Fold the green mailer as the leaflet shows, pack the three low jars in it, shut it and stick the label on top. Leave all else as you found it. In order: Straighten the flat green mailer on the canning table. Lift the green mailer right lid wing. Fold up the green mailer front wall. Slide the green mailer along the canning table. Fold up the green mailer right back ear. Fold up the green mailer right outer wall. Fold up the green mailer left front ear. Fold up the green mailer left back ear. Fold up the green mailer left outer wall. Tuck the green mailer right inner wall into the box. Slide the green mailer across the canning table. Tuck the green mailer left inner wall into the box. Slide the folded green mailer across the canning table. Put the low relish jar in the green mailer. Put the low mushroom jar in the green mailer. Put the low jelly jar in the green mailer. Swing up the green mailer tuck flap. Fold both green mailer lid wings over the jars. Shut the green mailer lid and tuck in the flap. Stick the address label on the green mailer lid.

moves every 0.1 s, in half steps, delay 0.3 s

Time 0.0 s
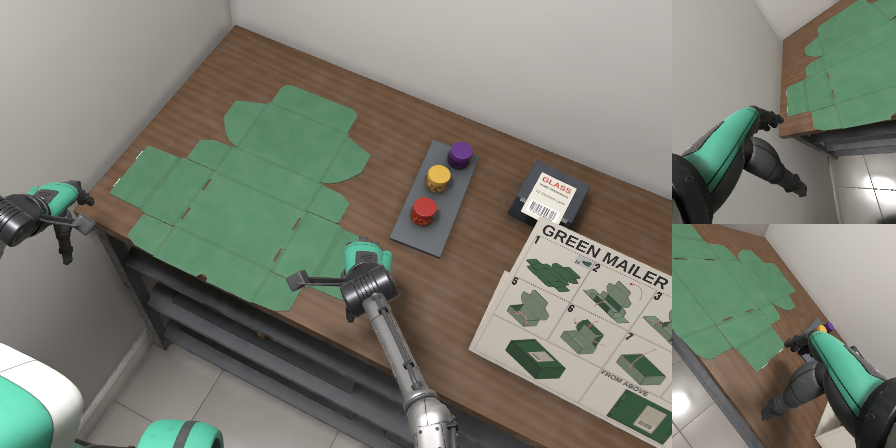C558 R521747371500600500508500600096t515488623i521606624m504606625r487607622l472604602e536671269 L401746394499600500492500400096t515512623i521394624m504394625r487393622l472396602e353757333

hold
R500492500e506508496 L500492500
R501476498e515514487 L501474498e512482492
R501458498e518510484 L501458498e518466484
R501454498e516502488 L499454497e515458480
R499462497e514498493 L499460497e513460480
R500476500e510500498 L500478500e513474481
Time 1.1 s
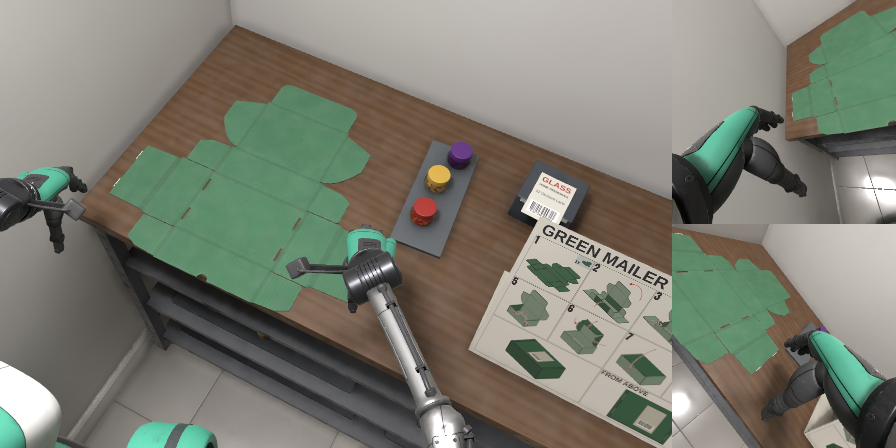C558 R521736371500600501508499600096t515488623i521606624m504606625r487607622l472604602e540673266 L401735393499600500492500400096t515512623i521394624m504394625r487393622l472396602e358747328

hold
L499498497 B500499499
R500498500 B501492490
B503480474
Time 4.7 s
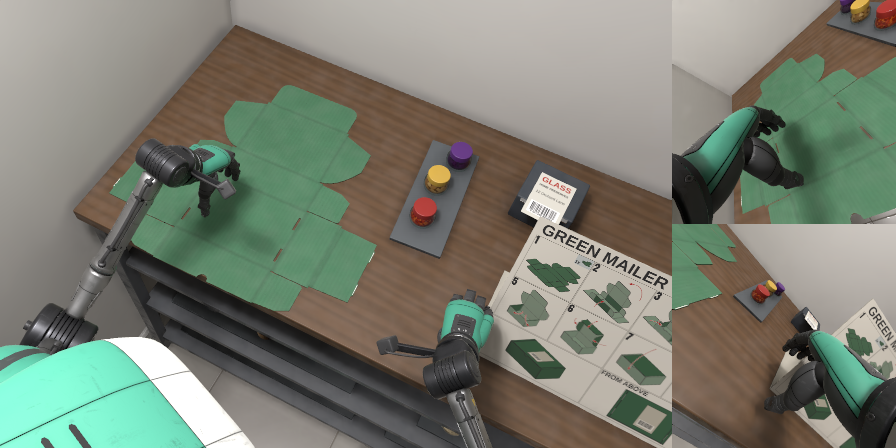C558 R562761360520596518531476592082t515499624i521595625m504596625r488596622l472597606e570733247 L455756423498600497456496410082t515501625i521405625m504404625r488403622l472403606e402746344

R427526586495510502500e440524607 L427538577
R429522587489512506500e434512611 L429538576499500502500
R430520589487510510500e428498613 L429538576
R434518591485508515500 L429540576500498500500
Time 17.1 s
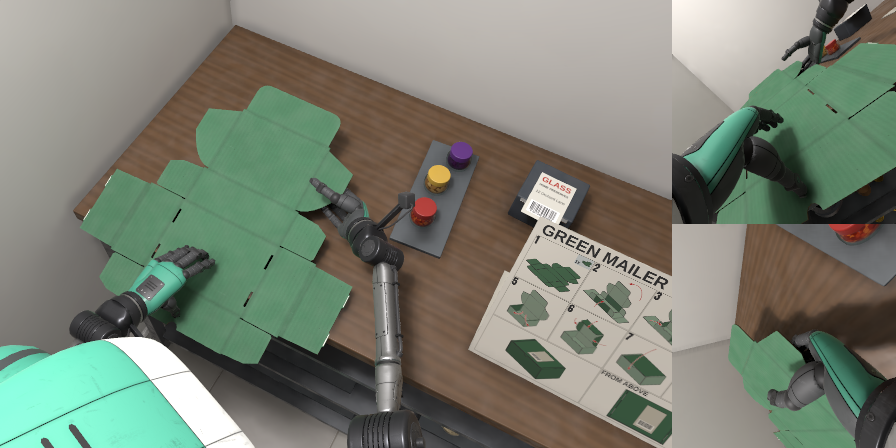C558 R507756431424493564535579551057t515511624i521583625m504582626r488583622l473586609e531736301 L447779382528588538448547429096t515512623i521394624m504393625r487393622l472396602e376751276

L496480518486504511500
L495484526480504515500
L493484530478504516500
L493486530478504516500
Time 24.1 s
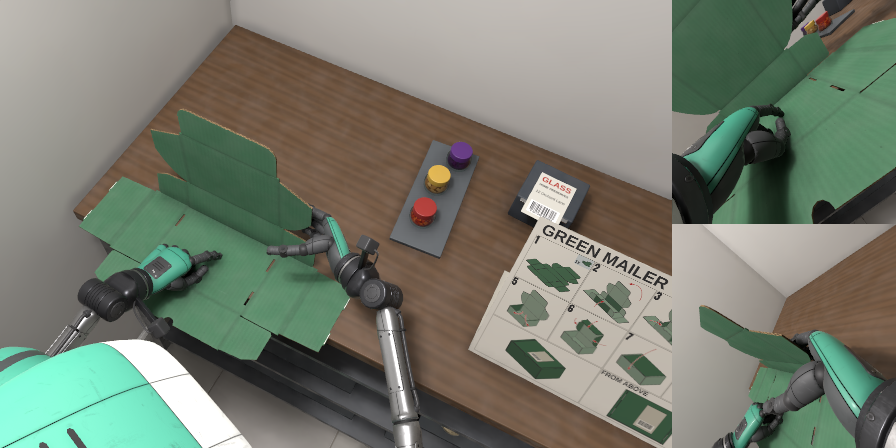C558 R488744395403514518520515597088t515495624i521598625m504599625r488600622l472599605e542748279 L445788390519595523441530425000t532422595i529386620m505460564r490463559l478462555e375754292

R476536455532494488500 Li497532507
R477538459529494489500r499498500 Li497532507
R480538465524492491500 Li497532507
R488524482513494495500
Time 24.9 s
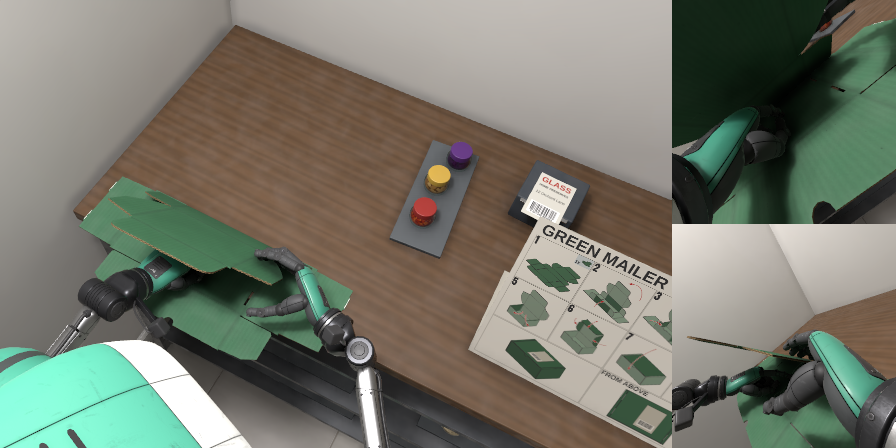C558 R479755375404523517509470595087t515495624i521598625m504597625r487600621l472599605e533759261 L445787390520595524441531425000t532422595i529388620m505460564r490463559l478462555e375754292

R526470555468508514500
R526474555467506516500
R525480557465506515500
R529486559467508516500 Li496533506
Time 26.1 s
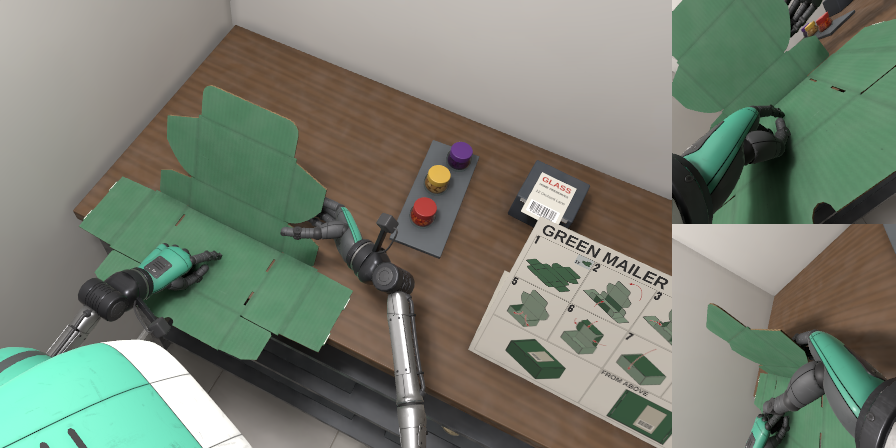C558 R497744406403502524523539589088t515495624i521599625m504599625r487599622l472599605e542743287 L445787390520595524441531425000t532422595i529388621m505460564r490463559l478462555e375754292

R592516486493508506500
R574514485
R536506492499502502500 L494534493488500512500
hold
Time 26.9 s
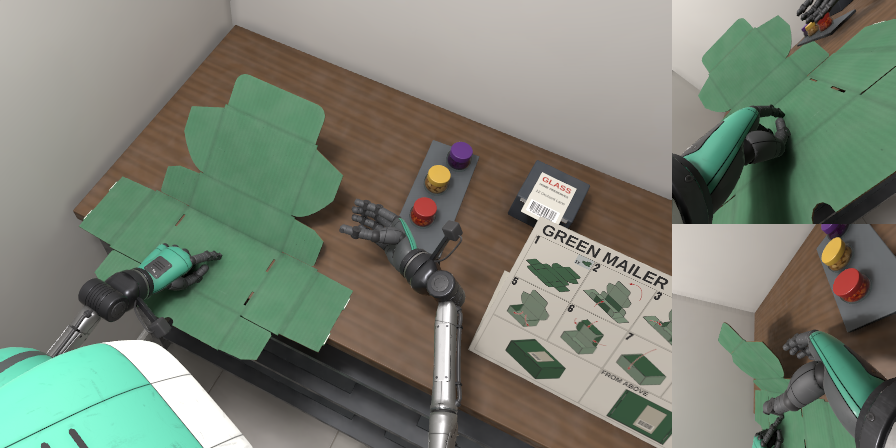C558 R521747406406496534528550582088t515495624i521599625m504599625r487599622l472599605e547742284 L445787390519595524441531425000t532422595i529388621m505460564r490463559l478462555e375754292

R497504507
R499504508
hold
hold
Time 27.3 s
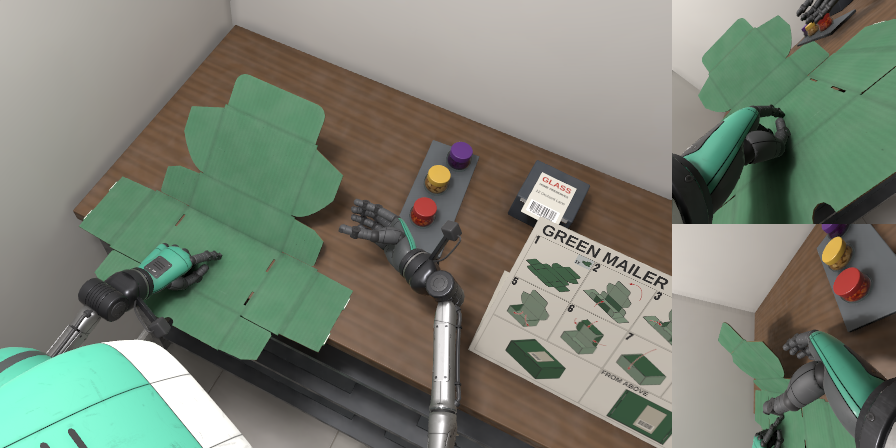C558 R521747406406496534528550582088t515495624i521599625m504599625r487599622l472599605e547742284 L445787390519595524441531425000t532422595i529388621m505460564r490463559l478462555e375754292

hold
R469510480512496483500t500507500i500493500m500494500r500495500l500498501 L496518494
R438516457524492465500t500512500i500488500m500489500r500490500l500494503 L496502494e509506510
R424520449530490456500t500512500i500487500m500488500r500489500l500493503 L495488496i496532505
R425516447530490456500t500512500i500487500m500488500r500489500l500492503 L497478497i496528503
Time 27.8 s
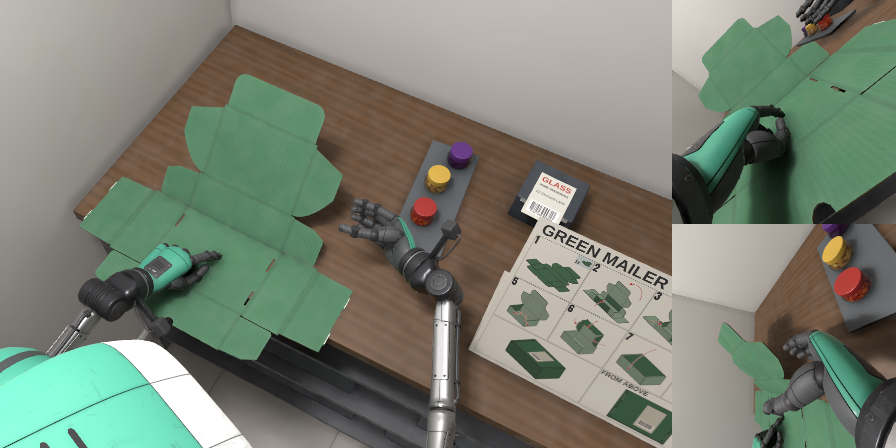C558 R521747406406496534528550582088t515495624i521599625m504599625r487599622l472599605e547742285 L445787390519595524441531425000t532422595i529388621m505460564r490463559l478462555e375754292

R425518447530488456500t500512500i500487500m500488500r500489500l500490502 L498468499492504508500i497520501
R425518447532488457500t500511500i500488500m500488500r500489500l500488501 L499462502495508507500i499507500
R427518448531488459500t500510500i500495500m500488500r500488500l500488500 L503464508498518505500i502484498
R425518447531488459500t500508500i500495500m500495500r500495500l500489500 L505474513499530508500i503476496
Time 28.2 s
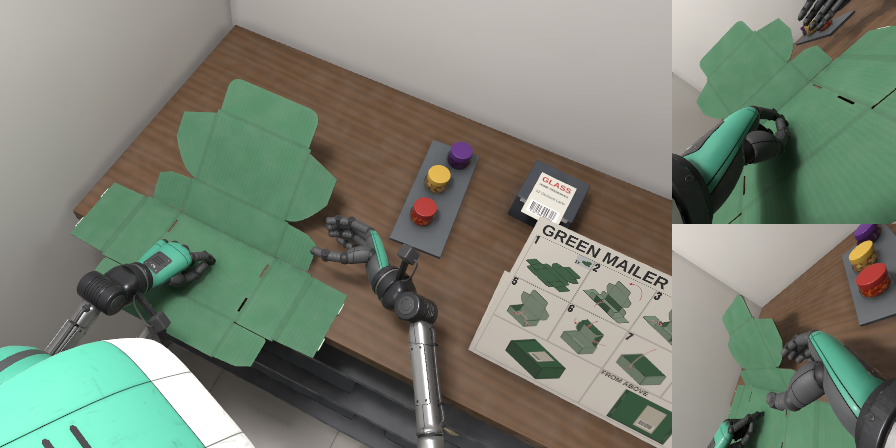C558 R507752396406517530533523591061t515508624i521584625m504585625r487587622l472592608e547748274 L445783389517596521440526424000t532422595i526412626m505460564r490463559l478462555e376755293

R423520446531488459500t500502500m500496500r500494500l500496500 L505484519498540510500i503477496
R421520446531490459500t500502500i500497500l500496500 L506490522496548509500
R420520443530490456500t500503500i500498500m500497500 L506492522496550509500i501495498
R420518443530488456500t500501500i500499500m500499500l500499500 L506492522499550508500
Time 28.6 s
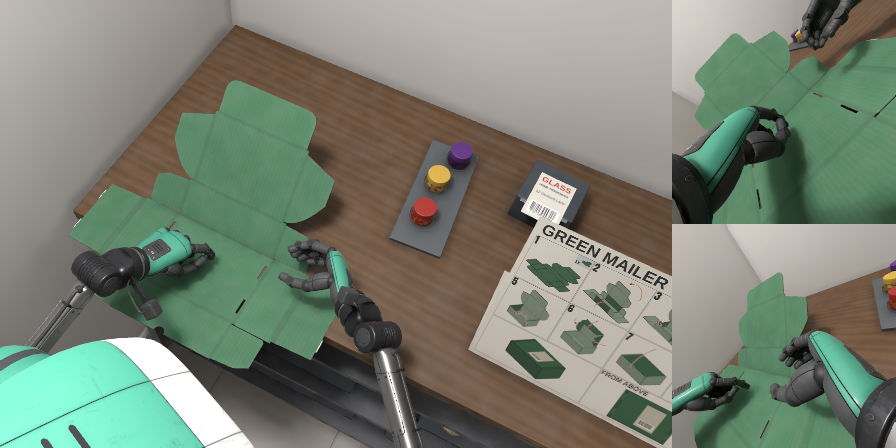C558 R492757385413539529528490596036t515521624i521573625m504571625r487574622l472576609e546752264 L445776391514598516430522432000t532423595i527403625m505460564r490463559l478462555e371752302

R420518443531488459500t500503500i500498500m500499500l500499500 L506494520499550508500
R421518441531488459500t499500500i500501500m500501500 L506494520498550510500
R421522441530488456500i500501500 L506494522498550510500e531484568
R423524446532490457500t500499500i500501500 L507494523498550510500
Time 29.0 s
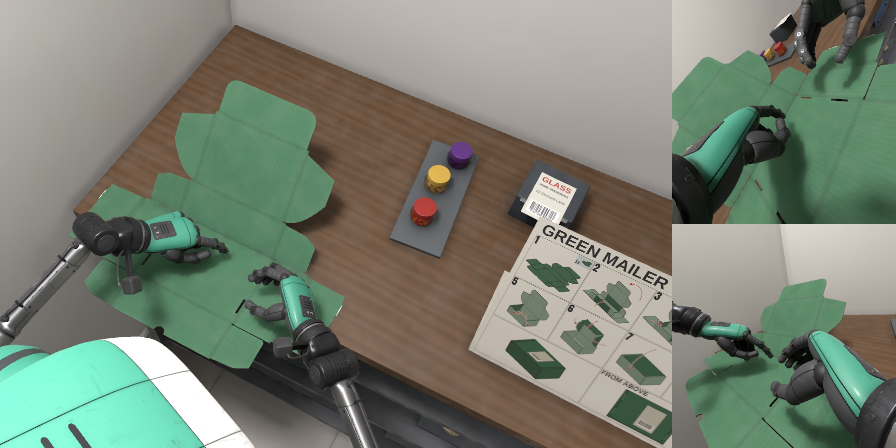C558 R474763372428559536511458590030t515524624i521569625m504569625r487570622l472573609e539758254 L446775396511599509407513465000t532422595i529391621m505460564r490463559l478462555e367743323

R427530452531490459500 L508494521498550510500
R433540459531488459500 L508494521498550510500
R441554470531488459500 L508494521498552510500
R452558481530490461500 L509494519499548508500
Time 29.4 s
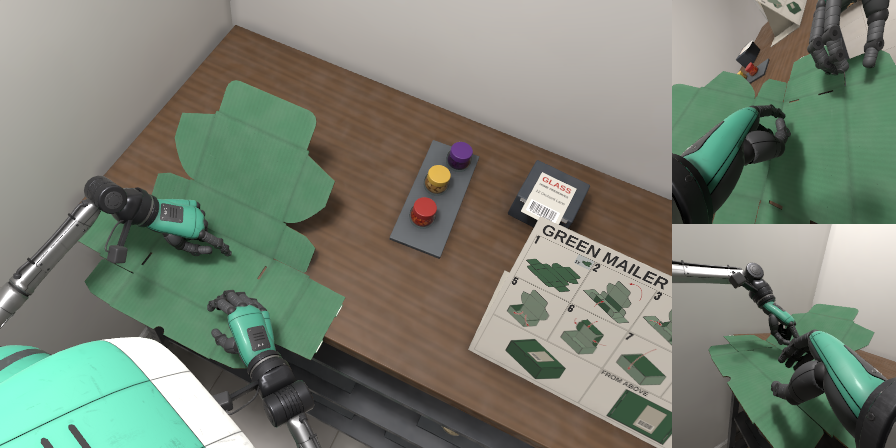C558 R458768360446570547488438578031t515524624i521570625m504570625r487570622l472572609e528762245 L447774400506600503400505502000t532422595i529390621m505460564r490463559l478462555e374739338

R471538492519494476500 L505496513498528505500
L500498504499510502500
R500502500
hold
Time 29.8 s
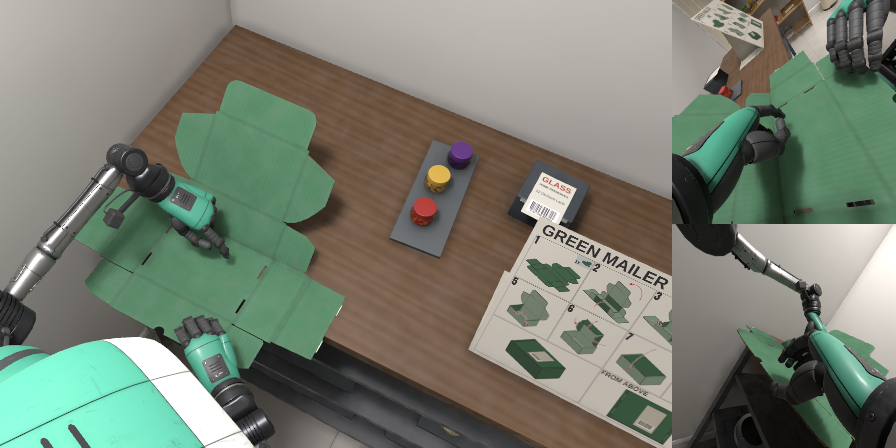C558 R447779355462571559464430561031t515524624i521570625m504570625r487570622l472572609e522763241 L449773405500600500407500536000t532422595i529390621m505460564r490463559l478462555e384735349

hold
Lt500506508i498500501m500501505r500500501
Lt497527524i496501502m500499526r500504511l501502503
Lt491556531i494506504m499474553r498490546l502503526
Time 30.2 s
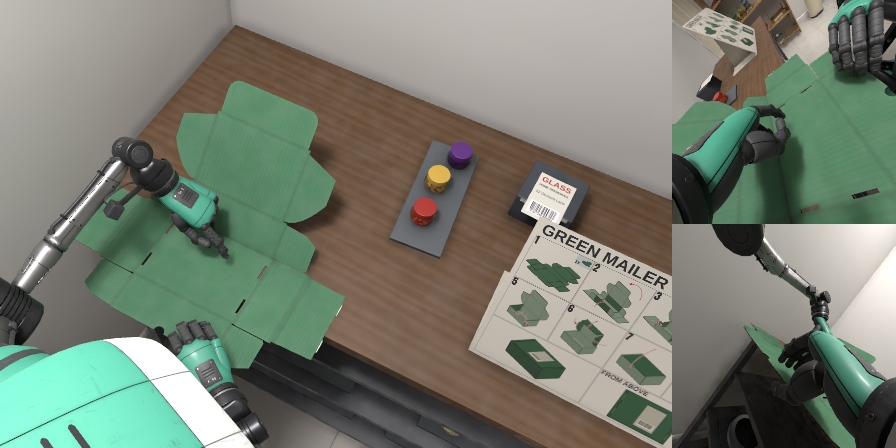C558 R447780355463571560463429560031t515524624i521570625m504570625r487570622l472572609e522763242 L448773405499600500408499538000t532422595i529390621m505460564r490463559l478462555e384735349

L501500498t486577520i494505503m499441554r497453561l498480550
Lt487556507i496503501m499443533r497435548l493440545
Lt491537496r498441517l492433520
Lt495517496m500481499r500470500l498458499
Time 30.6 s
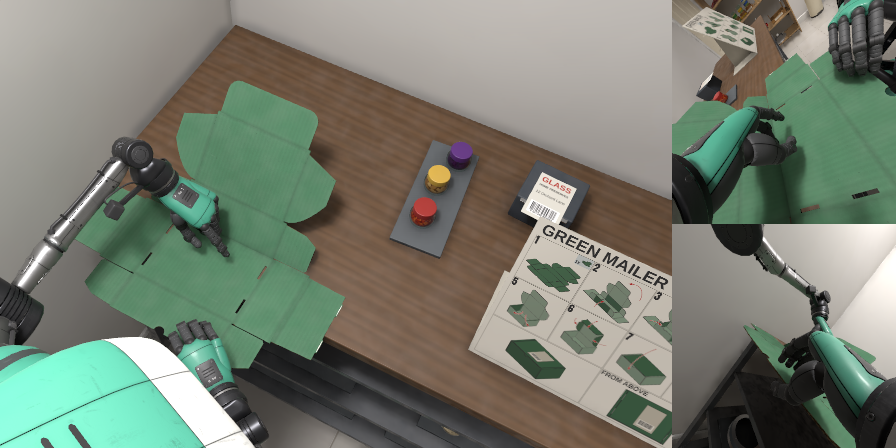C558 R447780355463571560463430560031t515524624i521570625m504570625r487570622l472572609e522763242 L448773405499600500407499538044t525474627i523394624m505437617r489454605l479465584e384735349

Lr500487498l500486495
Ll500493497
Lm500498500
hold
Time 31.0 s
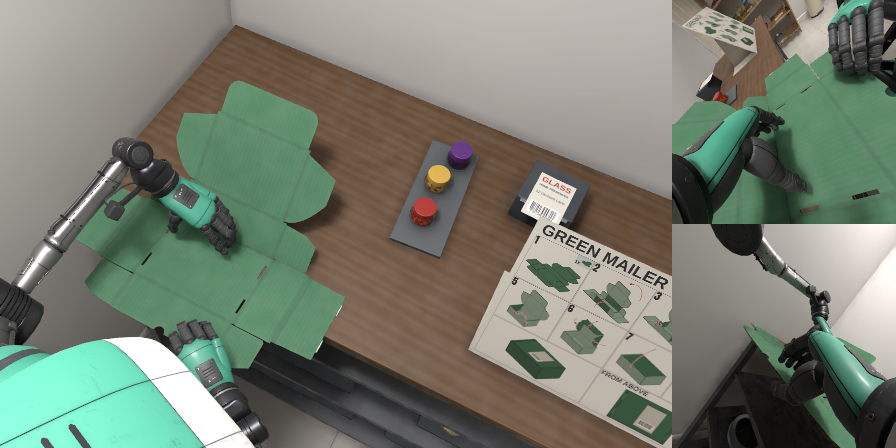C558 R447780355463571560463430560031t515524624i521570625m504570625r487570622l472572609e522763242 L449773405499600500407499538096t516510624i521398625m504398626r487396623l472401605e384735349

R504498506 L495504496t500496501i500502500m500506500r500504499l500503502
R509498524500498500500 L485518485500498500500t500490501i500508500m500511500r500510499l500504502
R512498532500496500500 L479528478t500491501m500512500r500511500l500504502
R508498521 L485530480t500494500i500502499m500505500r500505500
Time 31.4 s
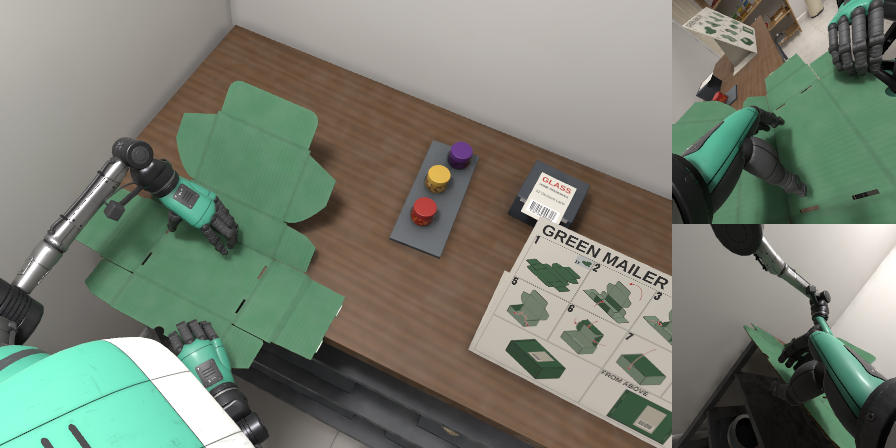C558 R447780355463571560463430560031t515524624i521570625m504570625r487570622l472572609e522763242 L449773405499600500407499538096t515512623i521398626m504394625r487393622l472397603e384735348

L490526489t500496500i500500499m500503500r500504500
L495522496t500495501l500503502
L499522497t500498500i500500499r500501500l500498499
L501522498i500501500r500501500l500503501
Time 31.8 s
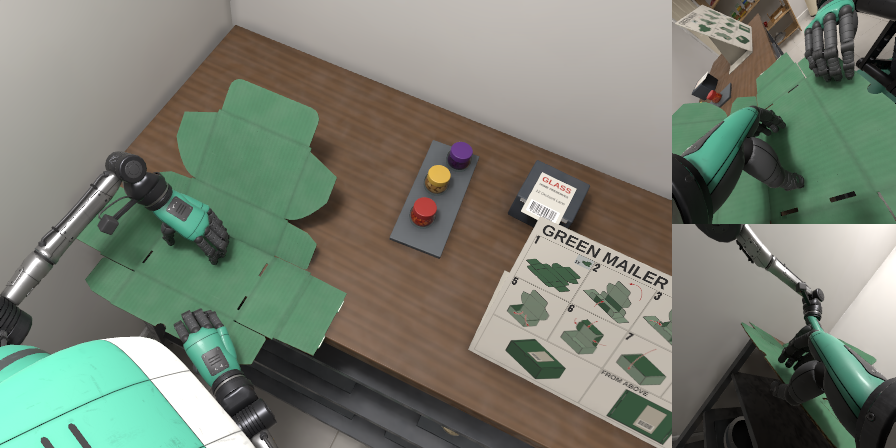C558 R449779360462571559462430560031t515524624i521570625m504570625r487570622l472572609e526762248 L445778401499600500407499537082t515502624i521405626m504405625r487404622l472402606e380737345

L500522500
L498522499
R498502504 Ll500498499
Lm500499501
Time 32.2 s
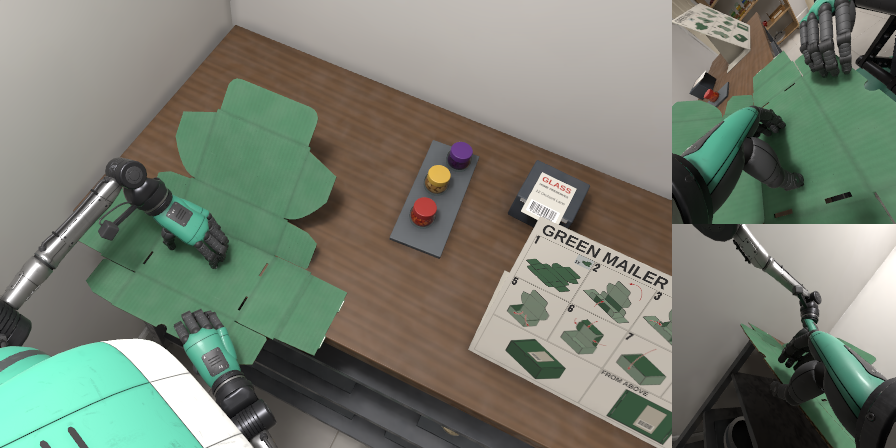C558 R449779359462571559462429559031t515523625i521570625m504570625r487570622l472572609e526762248 L445781400500600501407499537079t515501624i521406625m504407624r487406621l472406607e380738344

Lt500497500
R502494505 Lt500497501m499499502
R504478511
R506462516
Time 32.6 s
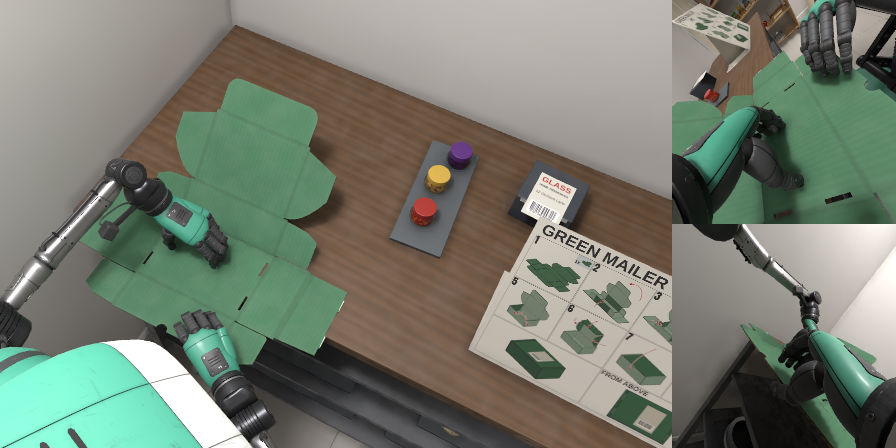C558 R448779359462571559462429559031t515523624i521570625m504570625r487570622l472572609e526762248 L445781400500600501407500537079t515501624i521406625m504407624r487406621l473408608e380738344

R507456518 Lt500497501
R510456522t498503499 Lt500496501
R513456525t497505499
R513458530t496507499 Lm501498501
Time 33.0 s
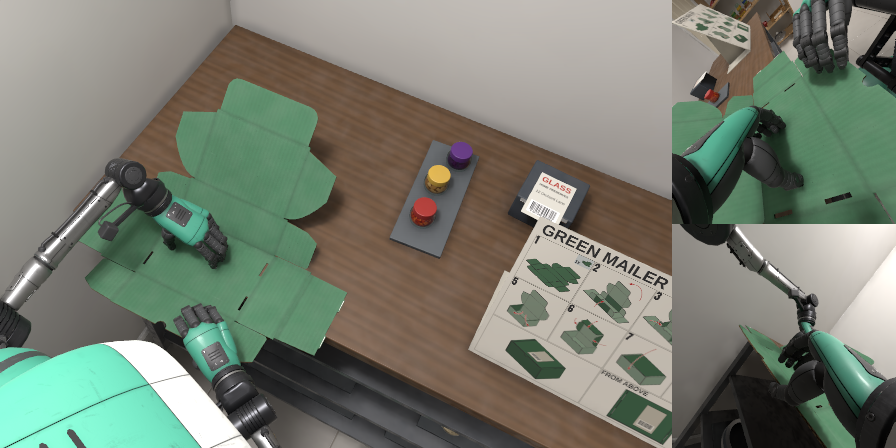C558 R449773361462571559462430560035t517520625i521570625m504570625r487570622l472572609e527762250 L445781400500600501407500537079t515501624i521407625m503407625r487406621l473408608e380738343

R516464533t495507499 Lt500499500m501499501
R520470539t495508499 Lt500496500i500502500m501501500
R523478543 Lt500493500i500504500m501502500
R524484545t495507499
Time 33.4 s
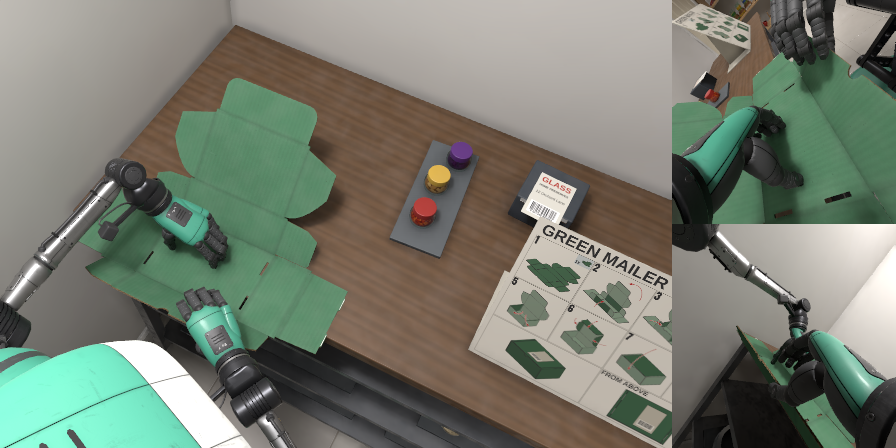C558 R451765365462571559462429560035t517520625i521570625m504570625r487570622l472572609e529761254 L445781400500600501407499537078t515500625i521407625m503407625r487406621l473408608e380738343

R523494547 L497522501497500501500t500494501i500502501m501501501
R523502547 Lt500495501i500501501
R524508545t496503499 Lt500496501
R521514542 Lt500497500i500501500
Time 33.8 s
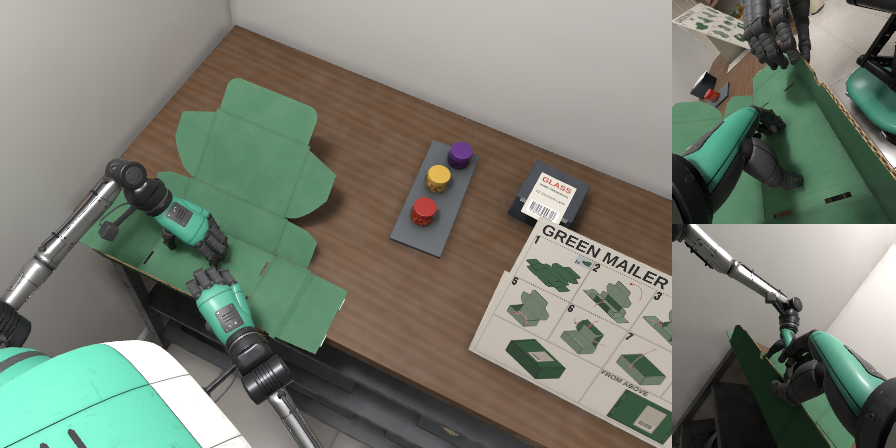C558 R456761374462571559462429560029t515526624i521570625m504570625r487570622l472572609e534758264 L445781400500600501407499537078t515501624i521408625m504407625r487406621l473408608e380738343

R516514533t496501499 Lt500495500i500502500
R506508516 Lt500493500i500503500
R493498490t496500500 Lt500494501i500502500
R481492468t496499500 Lt500496501
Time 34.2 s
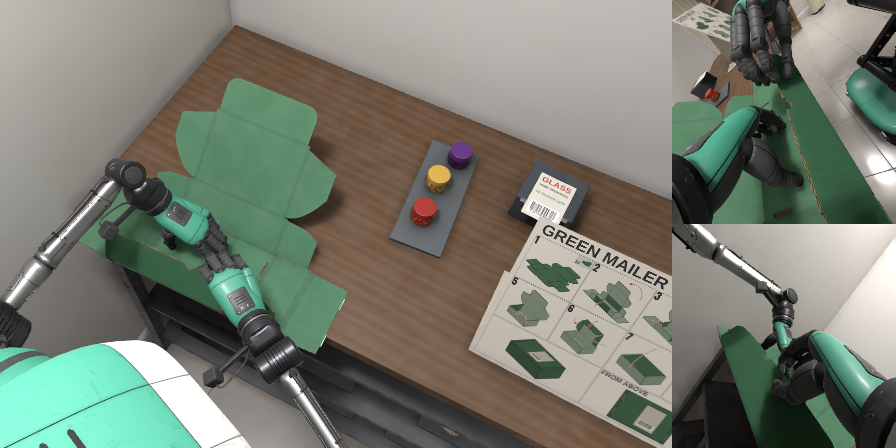C558 R459763381461571559462430560028t515527624i521570625m504570625r487570622l472572609e537755270 L445781400500600501407500537078t515500624i521407626m504407625r487406621l473408608e380738344

R474496454 Lt500497501i500501500
R471504448t498497500 Lm500501500
R468514444t499497501 Lt500498500
R473516453t500497501
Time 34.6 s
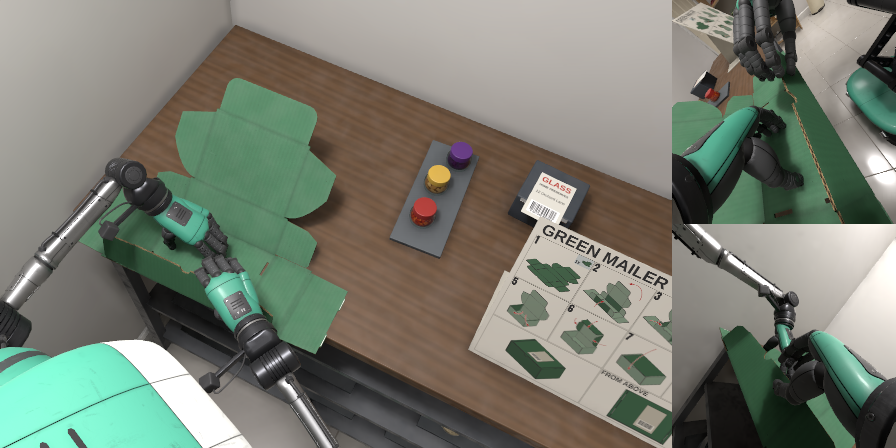C558 R456762374462571559462429560028t513527624i521570625m504570625r487570622l472572609e534758264 L445781400500600501407499536078t515501624i521408626m504407625r487406621l473408608e380738344

R485510476t502499501 Li499500500m500500501
Rt503500500
L498522499
Lt500499500
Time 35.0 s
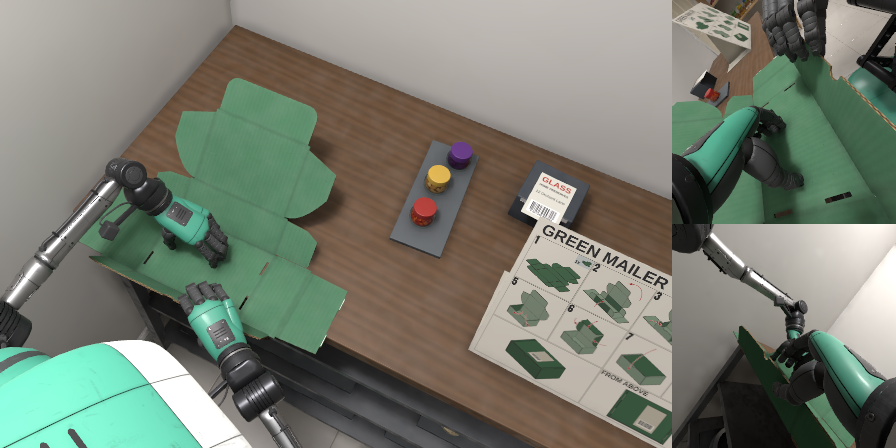C558 R451764365462571559462429559031t512523625i521570625m504570625r487570622l472572609e529761255 L445781400500600501407499537078t515501624i521408625m504407625r487406621l473408608e380738344

hold
R502502501
R503504497e491504485
R504504491501498503500e483506473
R508506486502498505500e481506463 Li500499500
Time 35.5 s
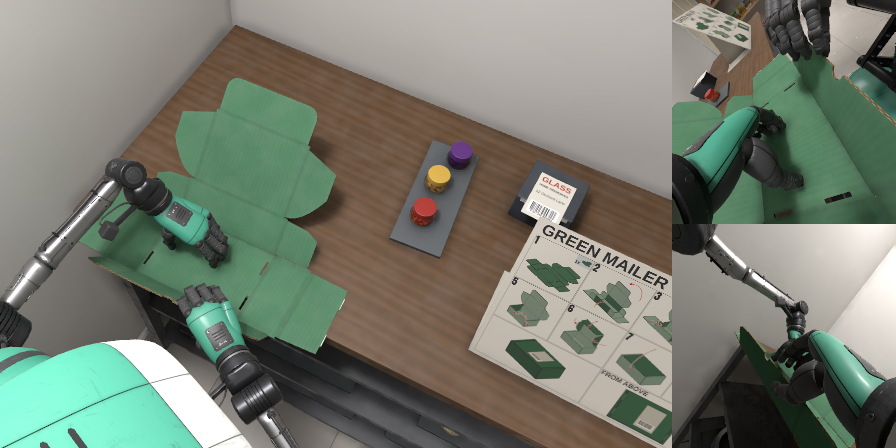C558 R451764365462571559462429559031t515524624i521570625m504570625r487570622l472572609e529761255 L445781400500600501407500537079t515501624i521408625m504407625r487406621l473408608e380738344

R514506482502498505500e481506454
R520506478504500506500e477506448
R525506478507502505500e473504442
R533508480507506505500e472500440
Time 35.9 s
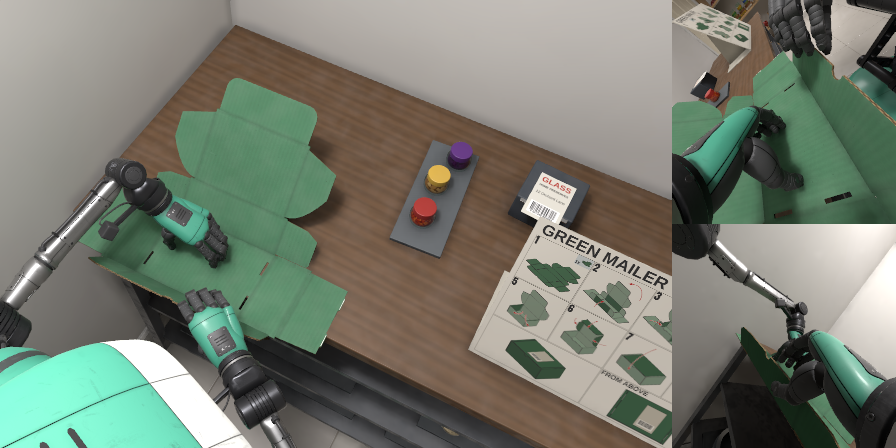C558 R453765362459569560462428558031t515524624i521570625m504570625r487570622l472572609e526762247 L445781400500600501407500537079t515501624i521408625m504407625r487406621l473408608e380738343

R537506481507510503500e471496441
R541510481508512501500e473494442
R540510483506512501500e474492449
R537510486504512500500e479492458
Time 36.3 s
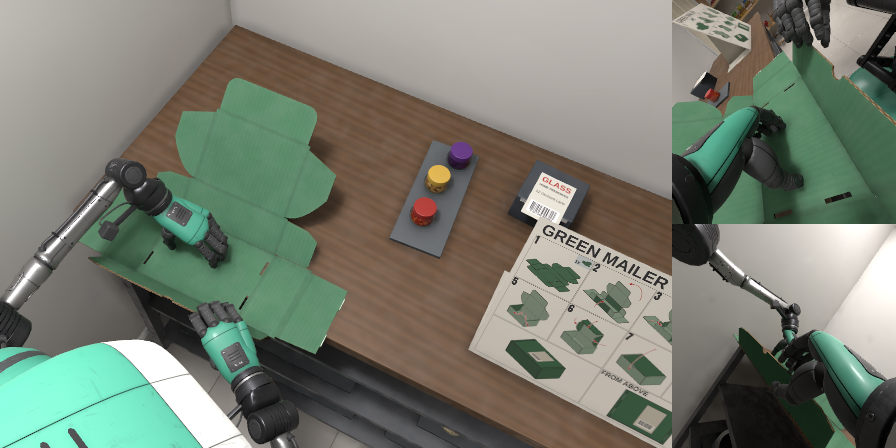C558 R459766357458564564467424555031t515524624i521570625m504570625r487570622l472572609e520762235 L445781400500600501407500537079t515501624i521408625m504407625r487406621l473408608e380738343

R531508490504510500500e484492467
R522508494503506499500e488494477
R512504499501504498500e491496490
hold
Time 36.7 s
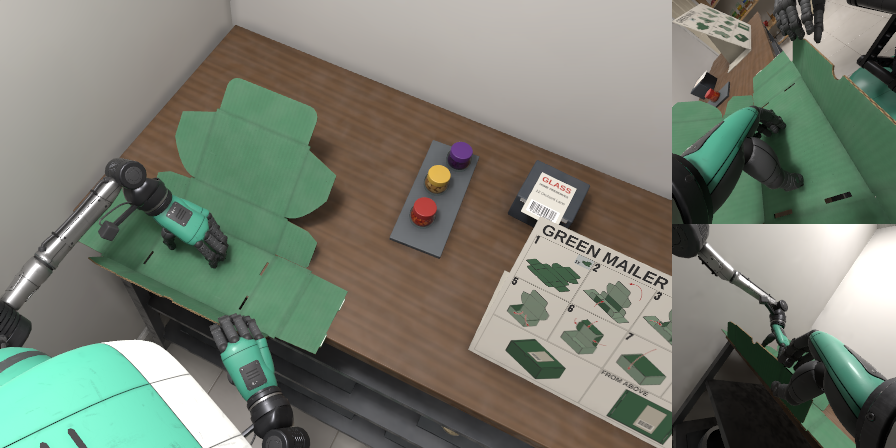C558 R467767353463561570472420554031t515524624i521570625m504570625r487570622l472572609e516761225 L445781400500600501407500537079t515501624i521408625m504407625r487406621l473408608e380738343

hold
hold
R510512522t500495500i500505500m500505500r500505500l500505500
R520520539t500492500i500508500m500508500r500508500l500508500
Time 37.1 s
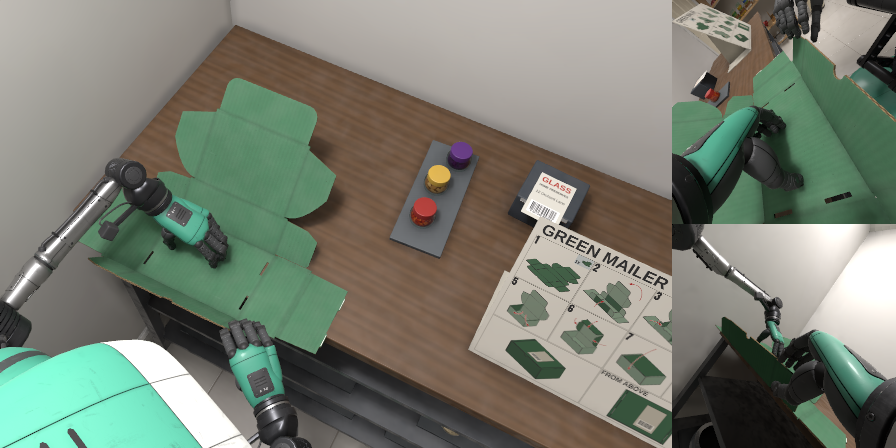C558 R470767352465560572473420554031t515524624i521570625m504570625r487570622l472572609e516760224 L445781400500600501407500537079t515501624i521408625m504407625r487406621l473408608e380738343

R526516544497498501500
R525516542m500503500e516508538
R521508542496496498500e506506536
R518502539496494498500i499491500e506506536
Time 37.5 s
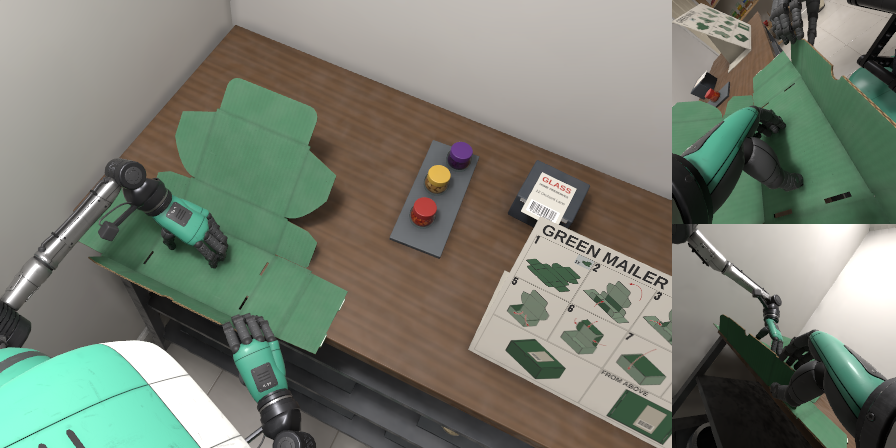C558 R472768356464559572474419553044t515518624i521580625m504576625r487576622l472578609e521761230 L445781400500600501407500536079t515501624i521408625m504407625r487406621l473408608e380738343

R516500538496490498500i499489500e517502540
R515502540496486498500i500490500e527500547
R515502541498480499500i500490500e532498556
R509502543498476499500
